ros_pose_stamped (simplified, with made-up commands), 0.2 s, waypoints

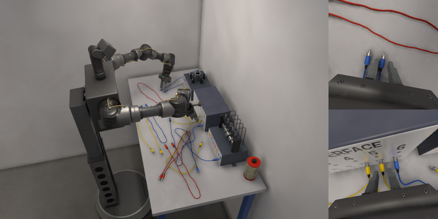R 650 -40 77, 46 -1 -89, -1 -100 0, 26. L 512 465 25, -32 -16 -93, -45 89 0, 26. Base. Camera 145 -1315 1413, 15 72 -67, 97 -24 -4
right_pose: {position: {x: 0.6496, y: -0.0403, z: 0.0772}, orientation: {x: 0.971, y: -0.006, z: 0.238, w: 0.004}}
right_gripper: {position: 0.0259}
left_pose: {position: {x: 0.5119, y: 0.4645, z: 0.0250}, orientation: {x: 0.227, y: -0.957, z: 0.043, w: 0.177}}
left_gripper: {position: 0.0256}
base: {forward: 0.0000, left: 0.0000, turn_left: 0.000}

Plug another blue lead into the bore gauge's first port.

right_pose: {position: {x: 0.6372, y: -0.0694, z: 0.0821}, orientation: {x: 0.971, y: 0.053, z: 0.234, w: -0.010}}
left_pose: {position: {x: 0.5116, y: 0.4626, z: 0.0167}, orientation: {x: 0.231, y: -0.956, z: 0.044, w: 0.177}}
left_gripper: {position: 0.0000}
